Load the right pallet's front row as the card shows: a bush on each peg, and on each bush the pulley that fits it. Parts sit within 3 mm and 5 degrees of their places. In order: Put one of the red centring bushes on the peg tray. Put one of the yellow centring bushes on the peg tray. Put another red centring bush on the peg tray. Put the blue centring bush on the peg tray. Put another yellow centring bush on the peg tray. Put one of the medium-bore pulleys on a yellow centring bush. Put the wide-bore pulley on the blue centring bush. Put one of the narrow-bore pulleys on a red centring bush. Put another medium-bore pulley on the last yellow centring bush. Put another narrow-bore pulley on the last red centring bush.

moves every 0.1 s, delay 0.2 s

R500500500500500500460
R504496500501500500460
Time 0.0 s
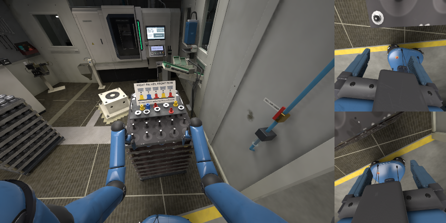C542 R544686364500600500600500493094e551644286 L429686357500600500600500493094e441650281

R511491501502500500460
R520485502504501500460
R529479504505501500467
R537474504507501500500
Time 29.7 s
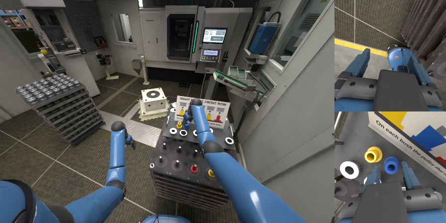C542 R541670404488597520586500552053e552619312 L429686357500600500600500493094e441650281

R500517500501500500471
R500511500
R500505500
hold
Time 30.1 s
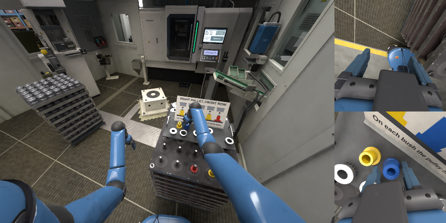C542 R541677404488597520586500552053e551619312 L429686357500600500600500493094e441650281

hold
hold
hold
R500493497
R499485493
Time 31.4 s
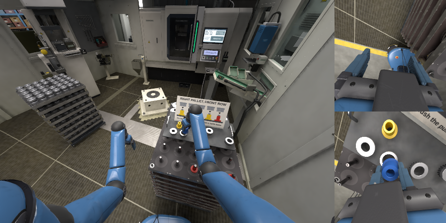C542 R534664380490597521589500546037e549636296 L429686357500600500600500493094e441650281

R483513451500503501500
R483515452499503501500
R483517452499503500500
R484518453500503500500
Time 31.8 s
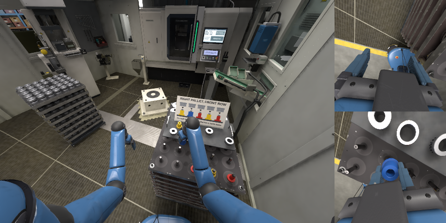C542 R526669356490597522591500541037e547650274 L429686357500600500600500493094e441650281

R486516459500503500500
R488513465
R491510474499502500500
R493507483
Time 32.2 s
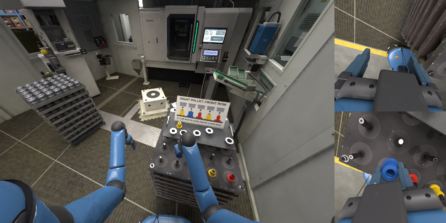C542 R520675339491597522593500538037e548655261 L429686357500600500600500493094e441650282

R496504492
hold
hold
hold
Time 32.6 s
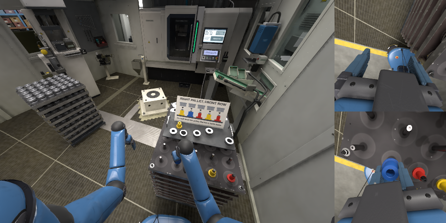C542 R517678333492597522593500537037e549656254 L429686357500600500600500493094e441650281

R501503499
R501507499
R500510499
R500511499
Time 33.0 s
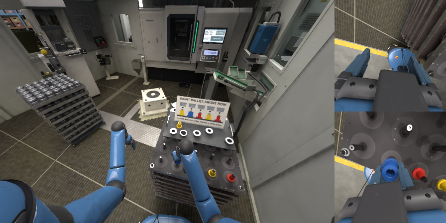C542 R518679333492597522593500537037e549656253 L429686357500600500600500493094e441650281

R500515500
R500521499
R500525499
R500526499
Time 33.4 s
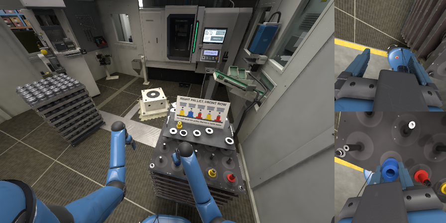C542 R518685333492597522593500537037e550657251 L429686357500600500600500493094e441650281

R500521499
R500515499500500500516
R500507499
hold
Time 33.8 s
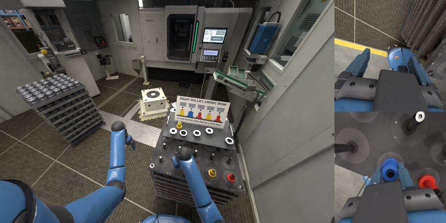C542 R518695333492597522593500537037e551657248 L429686357500600500600500493094e441650281

R500501499
hold
hold
hold
